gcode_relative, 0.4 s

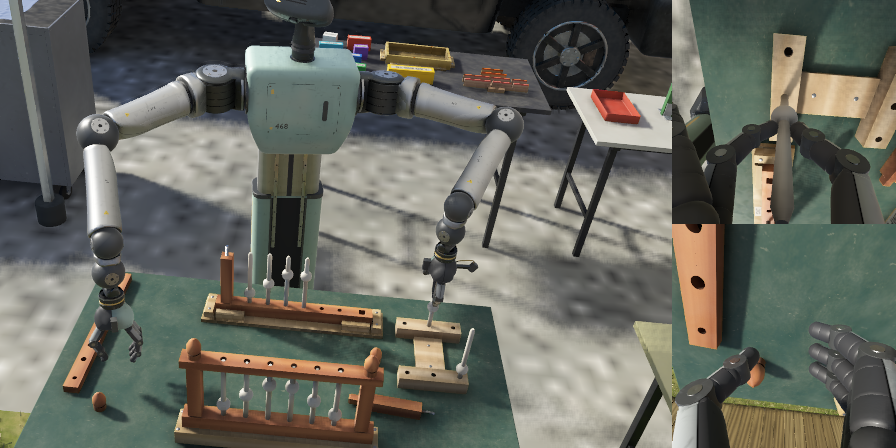R 560 -480 865, 17 3 -99, -16 99 1, 49, tips 0 -34 145, 23 33 147, 0 33 147, -23 33 147. L 449 366 924, -1 0 -100, 98 -18 -1, 10, tips 0 15 145, 23 -100 132, 0 -13 147, -23 -100 132. Base. Camera 1878 -232 2199, -80 17 -57, 14 99 9

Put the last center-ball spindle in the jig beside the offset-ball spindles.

T1 G91 G1 X0.0 Y0.0 Z0.0 A0.0 B0.0 C0.0 S49.2
T2 G91 G1 X-1.7 Y-8.1 Z51.4 A0.0 B0.0 C0.0 S0.0
T2 M100 (thumb) 0.0 -9.3 -5.7
T2 M100 (index) 0.0 10.1 8.9
T2 M100 (middle) 0.0 15.9 -9.3
T2 M100 (ring) 0.0 9.6 8.4
